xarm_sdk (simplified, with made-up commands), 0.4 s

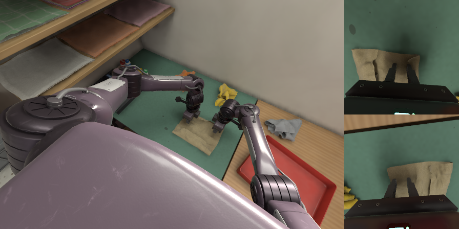R 519 21 38, 0 0 -100, -100 0 0, 28. L 496 180 14, -2 0 -100, 100 0 -2, 28. Base. Head 35 59. Camera 112 40 749, 41 29 -86, 57 -82 0
right.set_servo_cartesian([519.3, 20.6, 37.9, 179.9, 0.0, -90.1])
right.set_gripper_position(214)
left.set_servo_cartesian([496.3, 179.9, 14.3, -179.0, 0.0, 90.0])
left.set_gripper_position(214)
base.move(0.0, 0.0, 0.0)
head.move(34.8, 59.4)

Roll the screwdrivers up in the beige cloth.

right.set_servo_cartesian([540.9, 21.2, 29.7, 179.3, -0.1, -90.1])
left.set_servo_cartesian([527.0, 180.3, 14.6, -178.2, -0.1, 90.0])
base.move(0.0, 0.2, 0.0)
